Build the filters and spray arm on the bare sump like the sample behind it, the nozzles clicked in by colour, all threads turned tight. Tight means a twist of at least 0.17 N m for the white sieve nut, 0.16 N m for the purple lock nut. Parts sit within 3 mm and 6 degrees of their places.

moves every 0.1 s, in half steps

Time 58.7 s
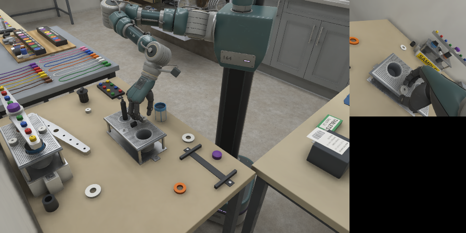C537 R470637435501600501438501422027t518526624i524566625m506569625r490542557l478542552e439572519

R503498500498398501500r500499502l501498502
R503498500498406501500t498499500r500500503l500499503
R500498500497412500500i500501500r500499504l501498505
R498498501497416500500i500501500
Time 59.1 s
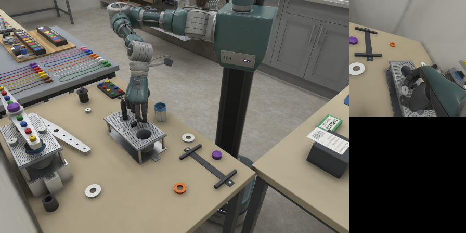C537 R470637435500600501498501400029t516525624i524568625m506569625r490541561l478540556e441579536

R498498501497418500500r500500502l501500502
R500500500497420500500r500500502l500500502
R502498499497418500500t499500500r500500502l500500502
R503498500500414500500r500500502
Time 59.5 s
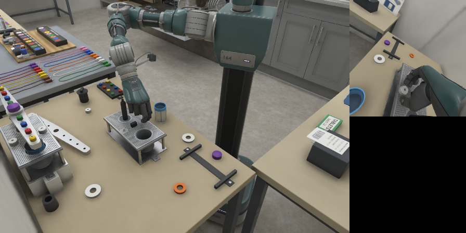C537 R469637435500600500553500415029t515525624i524569625m506569625r490541564l478540559e441579535

R503498500500410500500r500500502
R503500500499402498500
R503500500499390498500r500499501
R503498500499384498500r500499501
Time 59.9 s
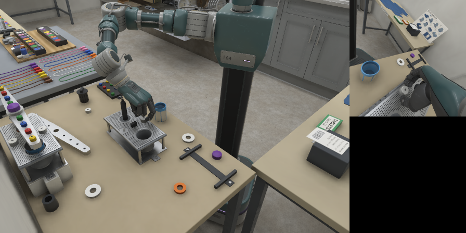C537 R469637435500600500596500473029t515525624i524569625m506569625r490541565l478540559e438576521

R503498500500382500500
R503498500500382500500
R503498500500384500500e512488396
R503500500500384500500e518478404
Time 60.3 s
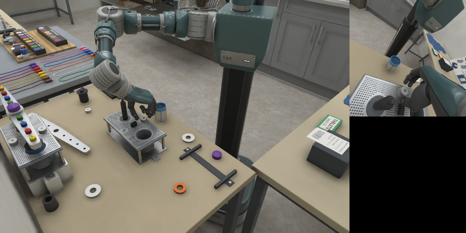C537 R470637435501600499585499552029t515525624i524569625m506569625r490540566l478540559e439574499

R503502500500388500500
R501512502501412502500e519488437
R501520502501442502500e511500463
R501516502500472503500e507500479
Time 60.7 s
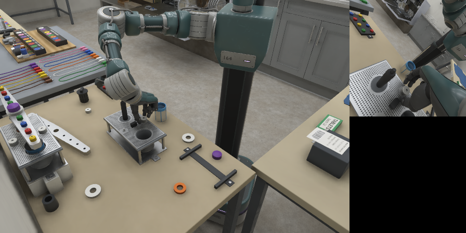C537 R470640435501600500545499590029t515525624i524569625m506569625r490540566l478540559e443571486

Re503504490
hold
R504498502500500500500
Rt500502500i500498500m500497500
R501500502500502500500t500505500i500496500m500495500
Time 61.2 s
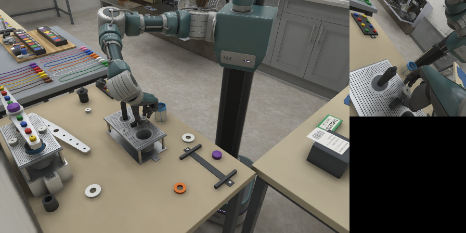C537 R470640435500600500543500590028t515525624i524568625m506568625r490540566l478540559e443572485

R501500502500506500500i500496500
R501500502500510500500t500504500i500495500m500495500
R503498500500520500500t500504500i500495500m501500500
R503500500498554501500t500501500i499500500m500499500
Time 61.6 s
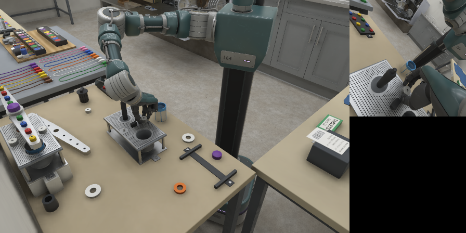C537 R470640435501600500550500587020t515529625i524563625m506565626r490540566l478540559e442572486

R501500502500588503500t501505498i499499499m500497498r500500499e484508556
R501500504501606502500t502509497i499497498m499493497r500500497l501500498
R502500503500610500500t503512497i499494498e484506589
R503498500500612500500t502510497m500492497r500500497l501501497
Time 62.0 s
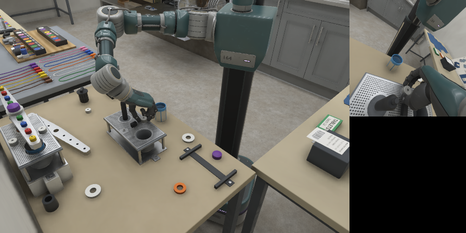C537 R470640435500600500594500535018t515531624i523562624m506565625r490540564l479540558e439574501

R503498500498612501500r500500497
R501498502498610501500l500500498e499512608
R501498502498610501500t500509498r500500497l500500498
R503500500498604501500
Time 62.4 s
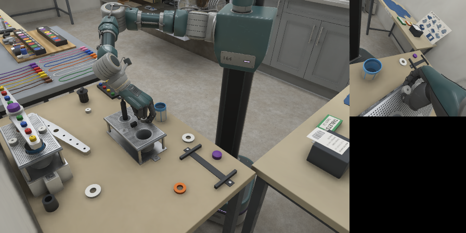C537 R470640435500600501591500458017t516531623i523563625m507565625r490540561l479540555e439576521

R501500502498600501500r500501497l500501498
R500500500498592501500
R500500500500584503500r500501498l500501498
R501500502501580502500
